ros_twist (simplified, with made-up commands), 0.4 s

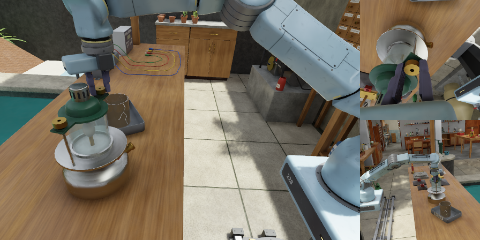R 697 -135 234, 0 0 -100, -77 -64 0, 24. Base. Camera 504 343 460, -1 -84 -55, -100 -2 5

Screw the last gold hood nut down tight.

twist: {linear: {x: -0.002, y: 0.011, z: 0.000}, angular: {x: 0.00, y: 0.00, z: -0.88}}
gripper: {position: 0.014}
cmd_vel: {linear: {x: 0.000, y: 0.000}, angular: {z: 0.000}}
